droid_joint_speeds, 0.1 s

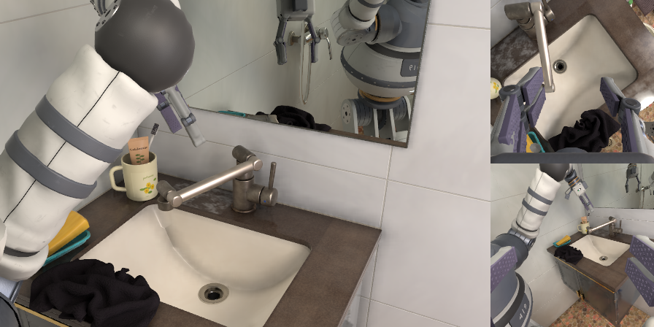R joints 143 75 75 123 3 -49 120, 292 -86 1126, -10 99 -7, 97 8 -21, 120. L joints 155 -3 -90 99 67 -84 -89, 326 518 1034, 40 7 -91, 13 -99 -1, 68. Torso joints 400. Camera 176 -236 1353, 28 85 -45, 95 -31 0

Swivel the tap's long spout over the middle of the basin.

[-0.04, -0.02, -0.02, -0.01, 0.00, 0.00, -0.03, 0.00, -0.05, 0.45, 0.35, 0.31, 0.85, 0.55, -0.60, 0.50, 0.005]
